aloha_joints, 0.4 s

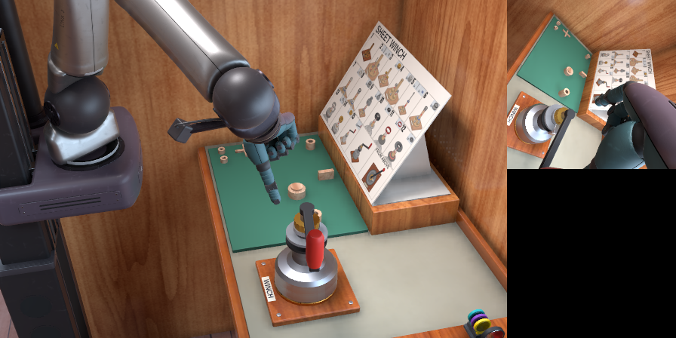R joints 54 22 -3 94 36 87 -151, 370 -260 386, 26 -2 -97, 18 98 3, 72, tips 15 -13 123, 15 106 124, 6 43 74, -10 40 66, -21 39 59. Torso joints 801. Base. Camera 206 -1041 954, 14 81 -57, 98 -19 -3
[0.944, 0.386, -0.044, 1.640, 0.636, 1.522, -2.634, 0.75, 0.015, -0.013, 0.123, 0.015, 0.106, 0.124, 0.006, 0.043, 0.074, -0.010, 0.040, 0.066, -0.021, 0.039, 0.059, 0.801, 0.000, 0.000, 0.000]

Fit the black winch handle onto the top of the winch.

done
